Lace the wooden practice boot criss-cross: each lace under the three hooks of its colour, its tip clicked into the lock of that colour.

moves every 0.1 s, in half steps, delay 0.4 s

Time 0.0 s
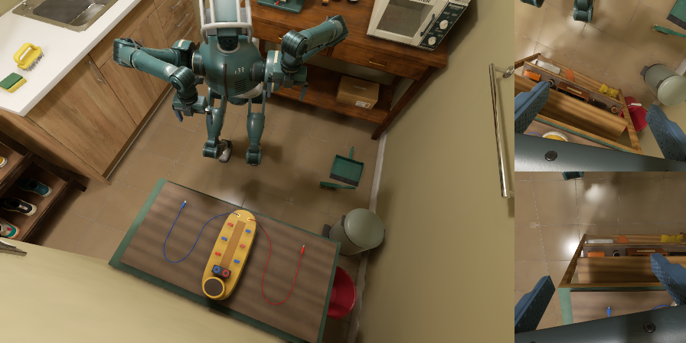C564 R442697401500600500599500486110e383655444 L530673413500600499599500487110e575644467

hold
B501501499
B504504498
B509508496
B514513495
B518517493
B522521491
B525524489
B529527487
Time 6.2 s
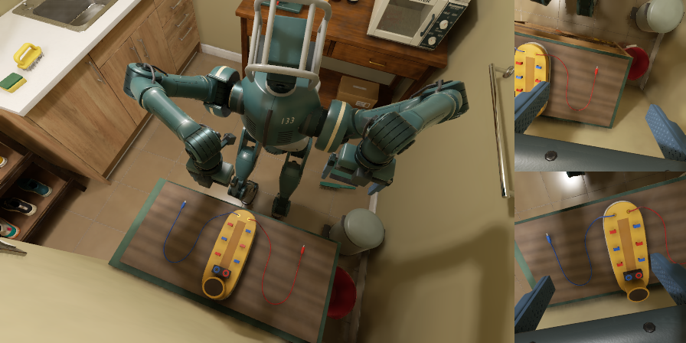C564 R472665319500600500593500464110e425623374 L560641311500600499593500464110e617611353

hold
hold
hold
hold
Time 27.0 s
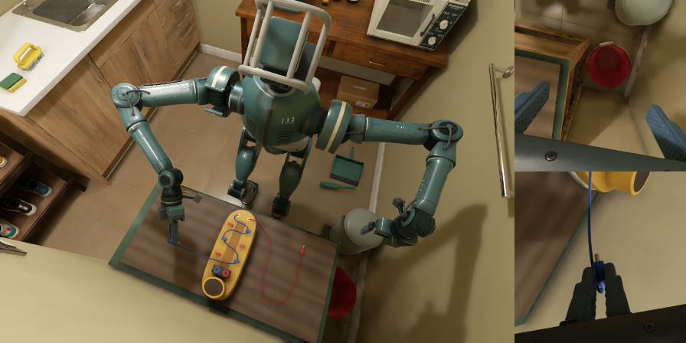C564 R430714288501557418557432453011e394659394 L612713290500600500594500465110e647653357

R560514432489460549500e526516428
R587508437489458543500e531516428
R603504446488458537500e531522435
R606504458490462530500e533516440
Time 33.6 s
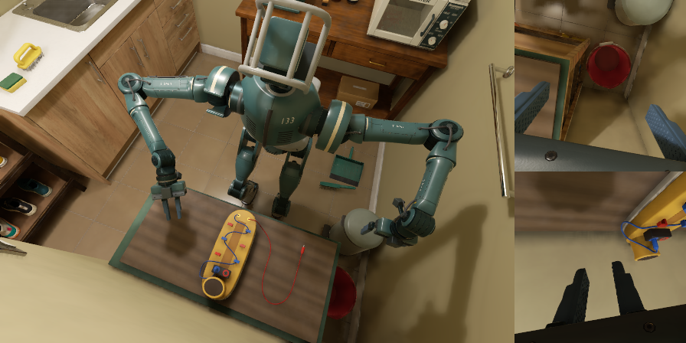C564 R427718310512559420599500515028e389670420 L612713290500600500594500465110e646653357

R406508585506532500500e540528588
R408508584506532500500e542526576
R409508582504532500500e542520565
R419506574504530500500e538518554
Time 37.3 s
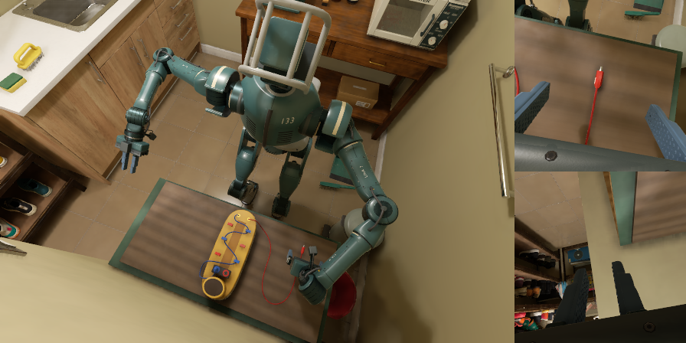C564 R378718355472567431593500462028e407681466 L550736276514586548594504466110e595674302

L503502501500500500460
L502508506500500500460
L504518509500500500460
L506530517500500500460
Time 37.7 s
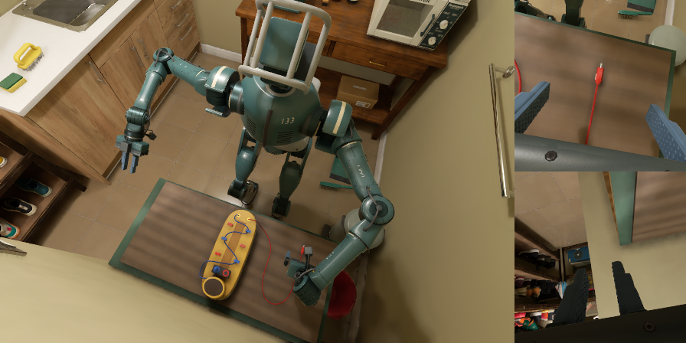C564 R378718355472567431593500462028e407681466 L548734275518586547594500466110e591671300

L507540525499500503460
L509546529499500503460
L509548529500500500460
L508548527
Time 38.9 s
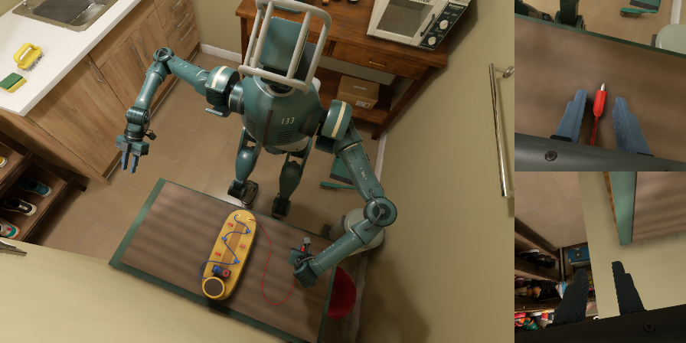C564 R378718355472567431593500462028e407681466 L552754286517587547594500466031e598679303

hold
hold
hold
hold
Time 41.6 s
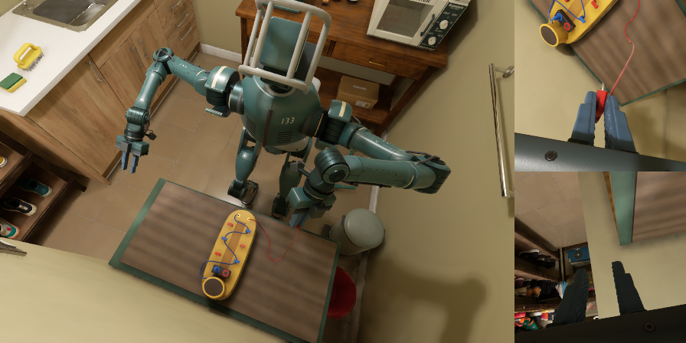C564 R378718355472567431593500462028e407681466 L529661290475588459591536520011e613639318

L427392521475500535500
L414402526479508534500
L406408529480514533500e453468507
L404416534482518532500e452472508
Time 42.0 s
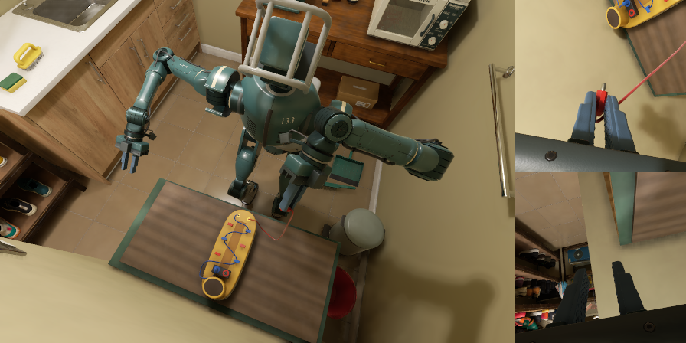C564 R378718355472567431593500462028e407681466 L518634293461568438575563521011e608628322

L403430543484522530500e450478504
L399458555489526521500
L397486567492532514500
L397506578497538508500
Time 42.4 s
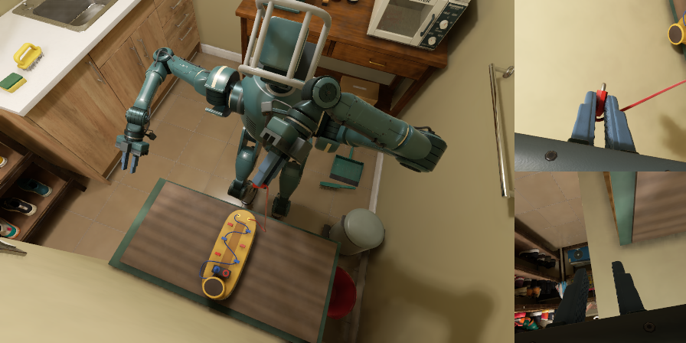C564 R378718355472567431593500462028e407681466 L500612299444545430557582507011e597620323

L396516582497540503500
L398524581499538503500
L399532579498536501500e431506494
L406550568499532498500e433512493
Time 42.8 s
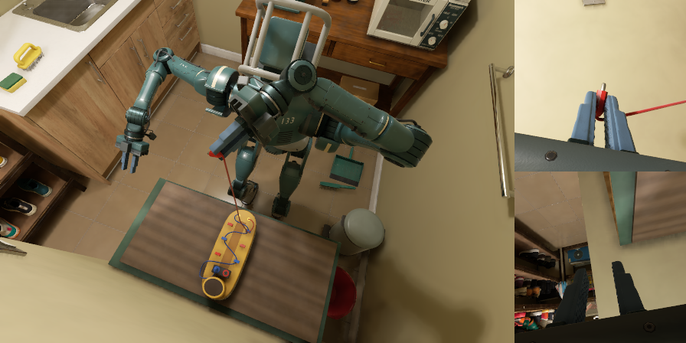C564 R378718355472567431593500462028e407681466 L478602311425528440542590490011e585616323

L412568557500528496500e434522489
L416584549502526493500e433528487
L420590543502524493500e432532490
L420594543501524491500e431538492
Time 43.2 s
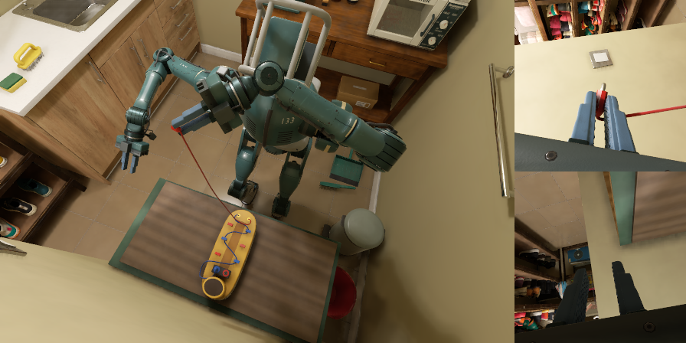C564 R378718355472567431593500462028e407681466 L456607329411527463536591478011e570617321

L422594538501522491500e430542495
L431596522503516490500e436544494
L442598501503510492500e448544494
L458600469502500493500
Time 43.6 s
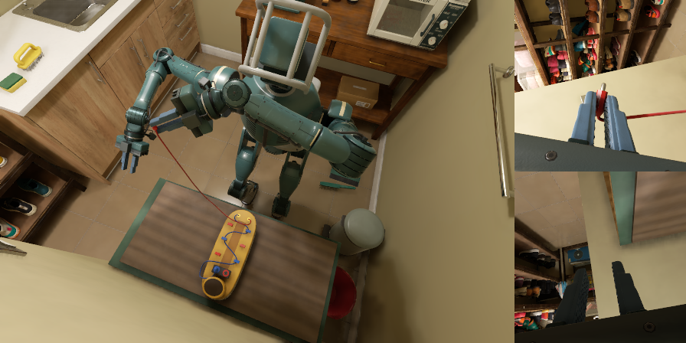C564 R378718355472567431593500462028e407681466 L437624340407531482535589471011e555623319

L472602444501490491500
L486602430501486491500
L498600426502484493500
L520594424502482493500
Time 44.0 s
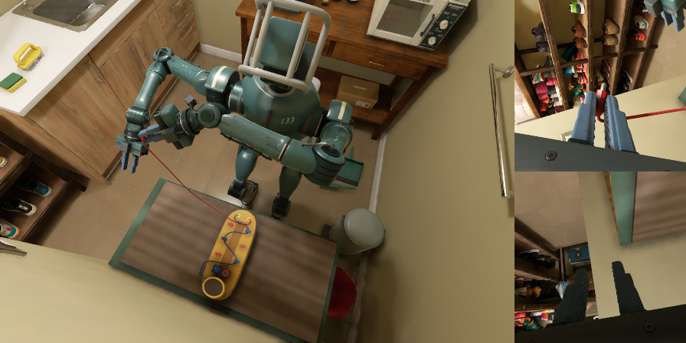C564 R378718355472567431593500462028e407681466 L422645344408538494538587468011e542632318

L541588422502480493500
L557582420502478493500
L567578423502478493500
L580570429501478491500e560522471
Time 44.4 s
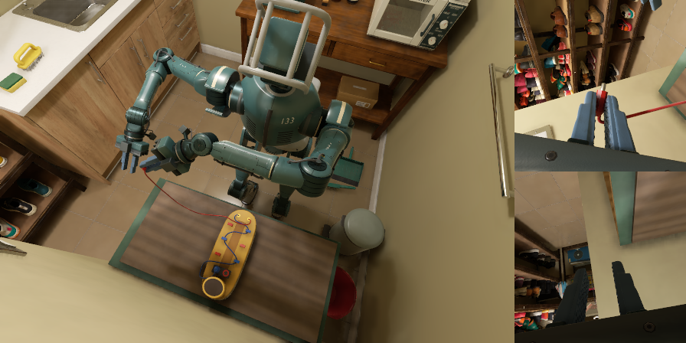C564 R378718355472567431593500462028e407681466 L418667330411543486545585473011e538642314

L591558442503478490500
L604544458505476492500
L617534470505474492500
L625526474505474490500e586496489
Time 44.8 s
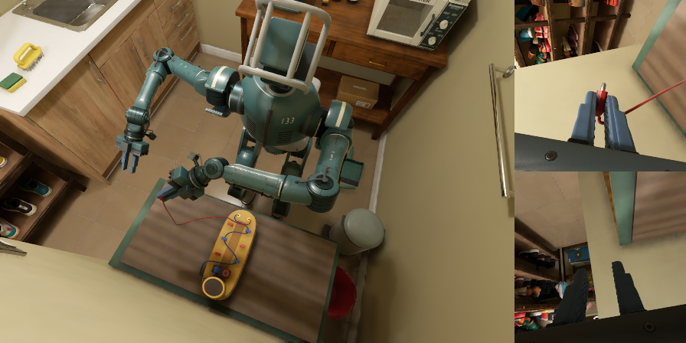C564 R378718355472567431593500462028e407681466 L429685313416547473553583482011e547651306

L626520476505472490500e586492495
L628516471505470492500e589490503
L628512466507468491500e591492508
L627508462507466491500e590494513
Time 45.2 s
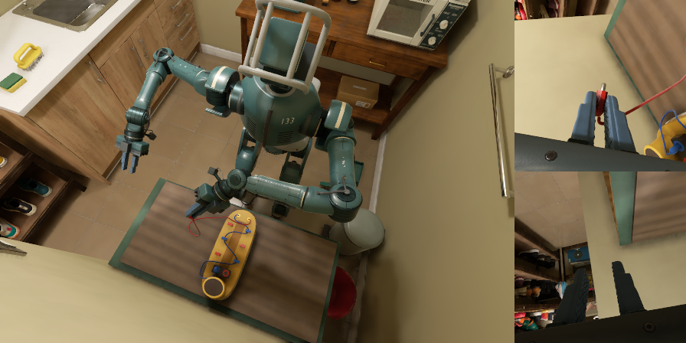C564 R378718355472567431593500462028e407681466 L452695303425553460560580494011e563654301

L629508462508464493500e591496519
L628506460508464493500e591498525
L628506460508464493500e591504532
L627502458506466493500e599508540
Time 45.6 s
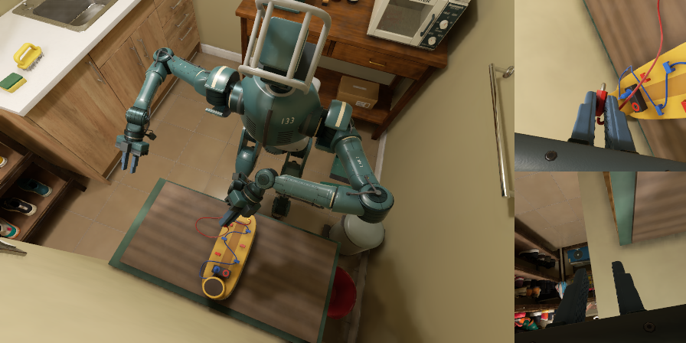C564 R378718355472567431593500462028e407681466 L479699297438559448564576511011e583653302

L626496454506470493500e598514548
L625492450507472495500e594518556
L622492449506472498500e587522561
L620492450506474498500
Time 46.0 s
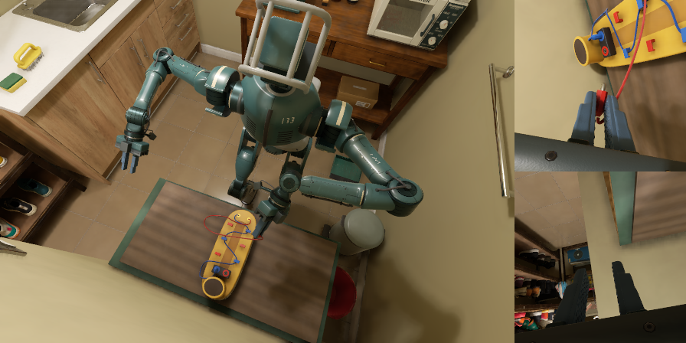C564 R378718355472567431593500462028e407681466 L507701288457565437562572532011e603653307

L623492451506474498500
L623490451506474498500
L621490452506474498500
L616492451505474496500
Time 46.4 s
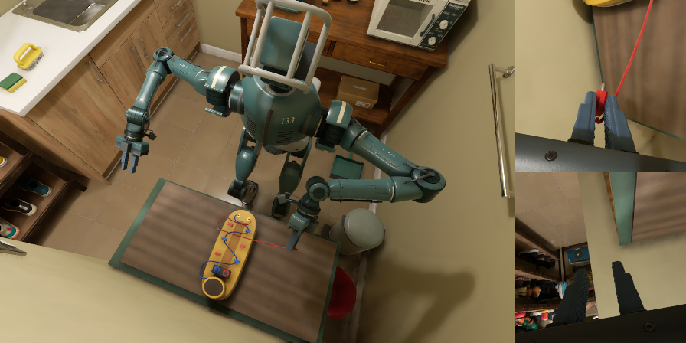C564 R378718355472567431593500462028e407681466 L534700278472569433555569548011e624657319

L608492457503476497500
L582494469504482499500
L552496480502488499500
L524498489
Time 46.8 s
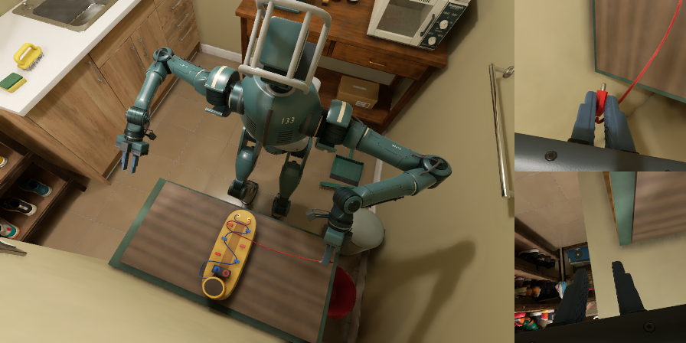C564 R378718355472567431593500462028e407681466 L561698268486572432545565561011e638665333

L507500495
hold
hold
hold
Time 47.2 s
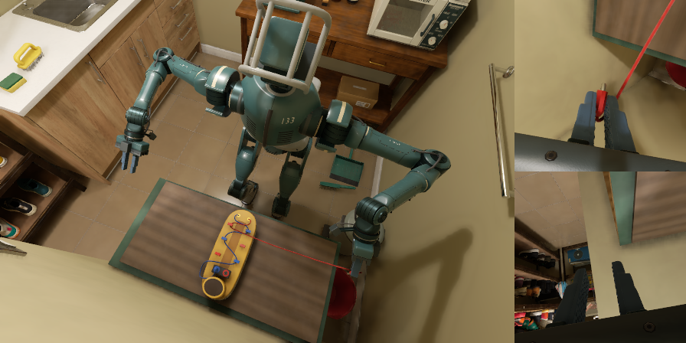C564 R378718355472567431593500462028e407681466 L579697260496574433537563568011e642668339

hold
hold
L498500501
hold
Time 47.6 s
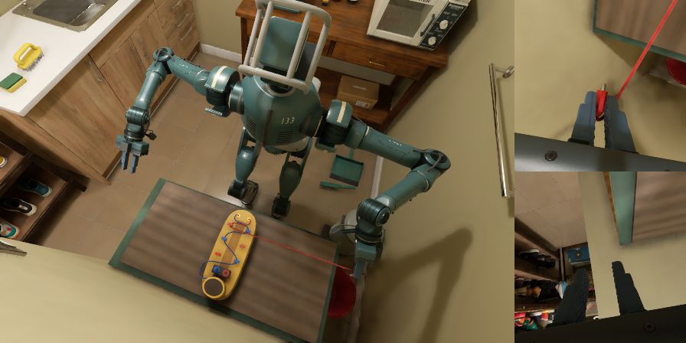C564 R378718355472567431593500462028e407681466 L580697260497574433537563568011e642668339

hold
hold
hold
hold
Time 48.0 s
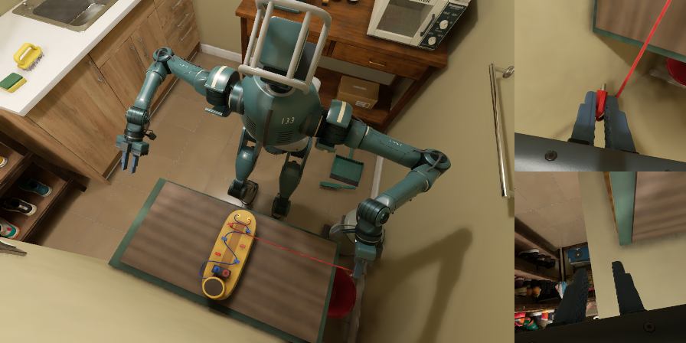C564 R378718355472567431593500462028e407681466 L580697260497574433537563568011e642668339

hold
hold
hold
hold
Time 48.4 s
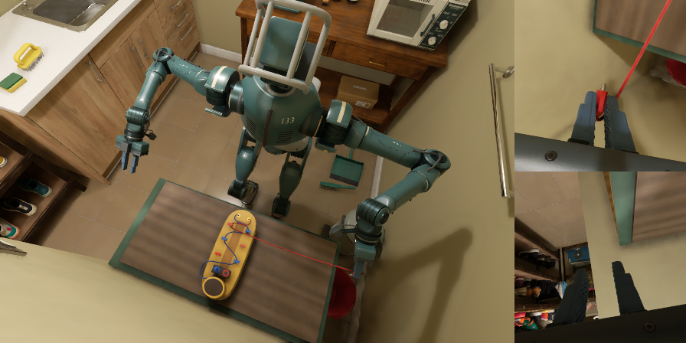C564 R378718355472567431593500462028e407681466 L580697260497574433537563568011e642668339

hold
hold
hold
hold
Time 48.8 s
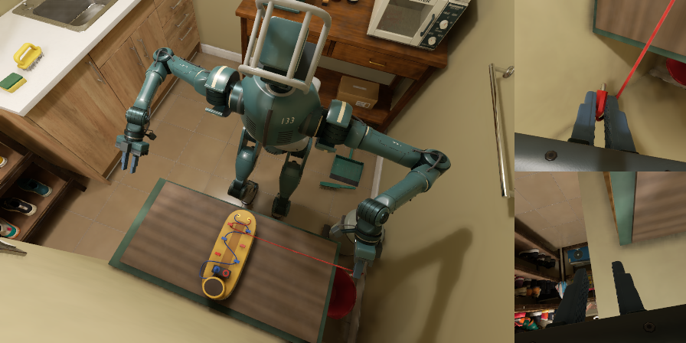C564 R378718355472567431593500462028e407681466 L580697260497574433537563568011e642668339

hold
hold
hold
hold
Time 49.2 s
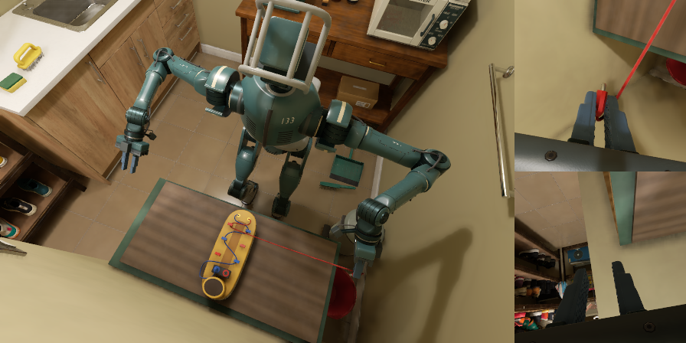C564 R378718355472567431593500462028e407681466 L580697260497574433537563568011e642668339

hold
L488504485498502501500
L472510470496504500500
L446518459494508500500e471474458
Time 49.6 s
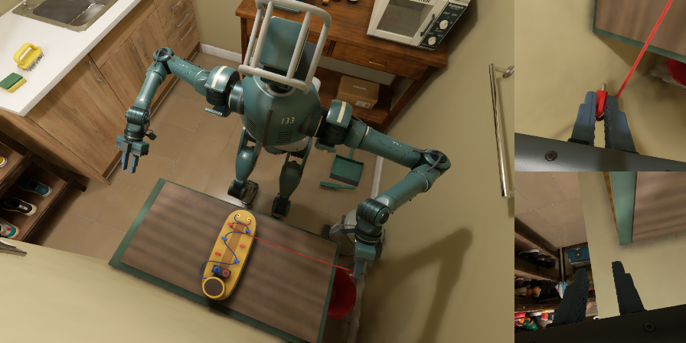C564 R378718355472567431593500462028e407681466 L580697260497574433537563568011e642668339

L421522455490514502500e460470447
L398516468488518502500e449476438
L381518490490522502500e444482438
L370514507490524502500e441482441
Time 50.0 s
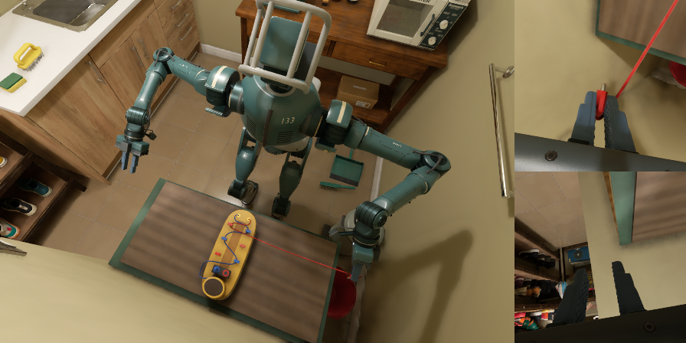C564 R378718355472567431593500462028e407681466 L577698257496573432538564567011e640667336

L370512517491526504500
L373510531493526503500
L378508544493526503500
L380504556493526503500e438492460
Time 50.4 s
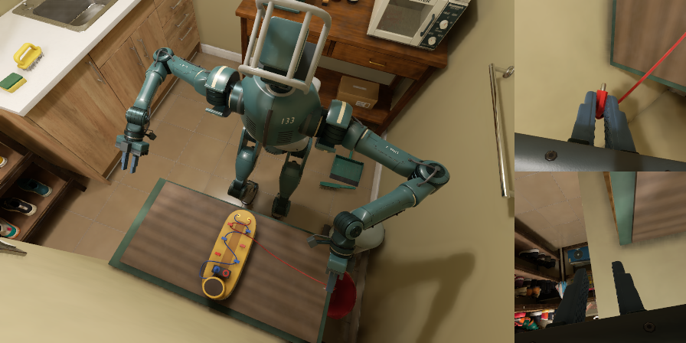C564 R378718355472567431593500462028e407681466 L556702250486568428545569557011e630662324

L382504562495528504500e433488464
L383504564495528504500
L385504563495528504500
L382502562493528505500
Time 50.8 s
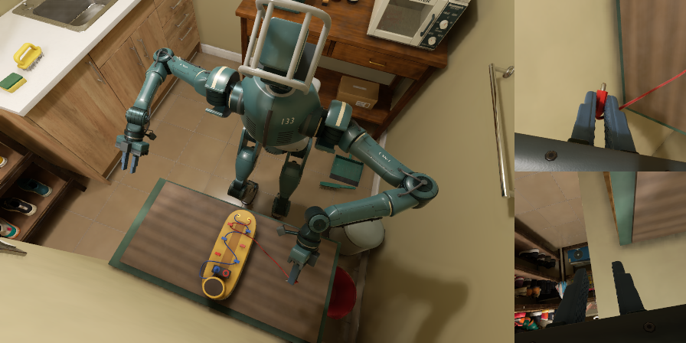C564 R378718355472567431593500462028e407682466 L528704256472563428553573543011e616660312

L381502558493528505500e415500474
L378502557494530507500e411502480
L378504555494530507500e411510485
L379504553494530507500e408516490
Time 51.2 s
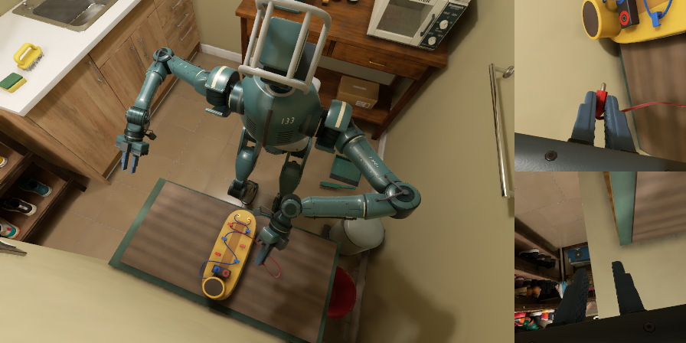C564 R378718355472567431593500462028e407681466 L502705270456559433559576528011e601658305

L377502553494530507500e411516496
L375500550495526508500e409514503
L378502544497524508500e405514510
L376500541496522506500
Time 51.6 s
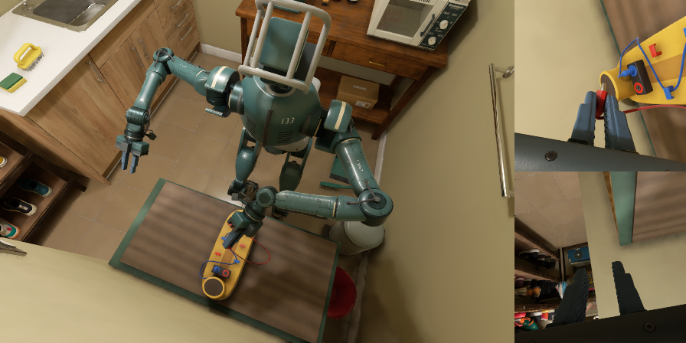C564 R378718355472567431593500462028e407681466 L476706283440554441560579511011e581660300

L376498539496518506500
L375498537496518506500
L378498534496518506500
L386500526498516505500e413510546
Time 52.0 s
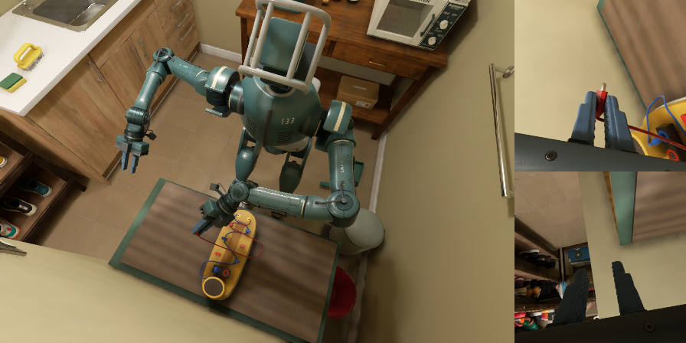C564 R378718355472567431593500462028e407682466 L449706294427549453557582497011e560663300

Re499494498 L400504512498512505500e424510548
L438510477
L484516440499498503500
L531520413500490500500
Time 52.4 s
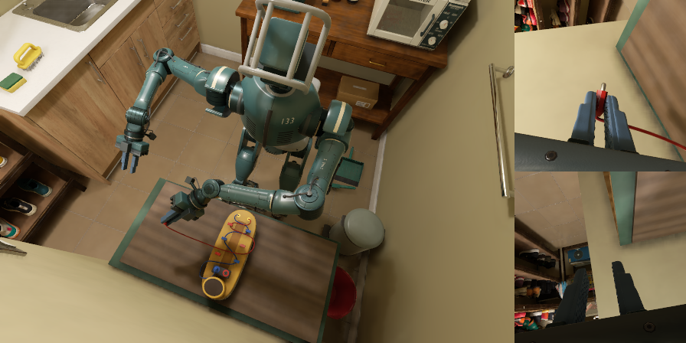C564 R378718355472567431593500462028e407682466 L422706302419545462553584486011e538667307

L570518407501484497500
L596516414504482494500
L608512429503482492500e584482457
L617508447503478492500
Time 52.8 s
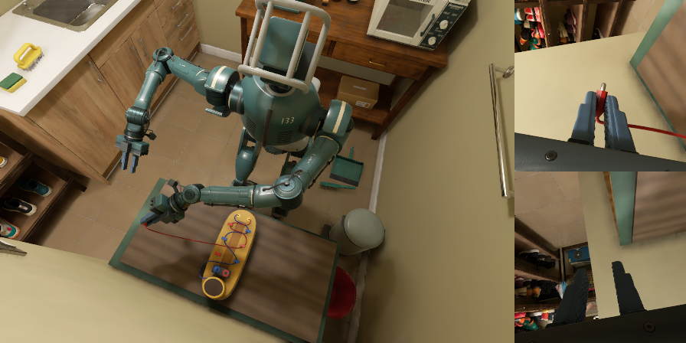C564 R378718355472567431593500462028e407681466 L407708299416542466550585483011e527670314

L622504462505476492500
L628502471505476492500
L631500474505476492500e595480481
L629500474503478492500e598478488
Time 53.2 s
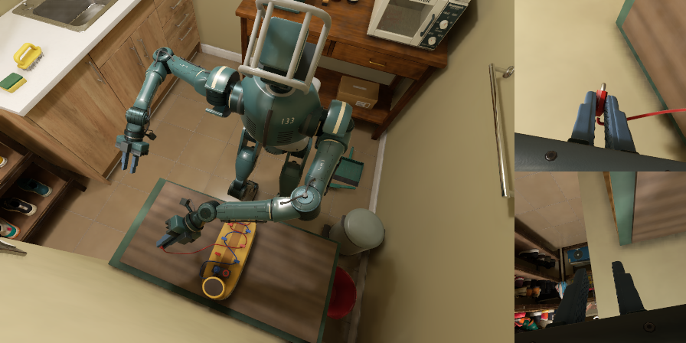C564 R378718355472567431593500462028e407681466 L426712281422546457554584491011e542669306

L630502472502482493500e597482495
L629502468501484491500e601484502
L628500464501486491500e602482510
L628500464499490492500e603486518
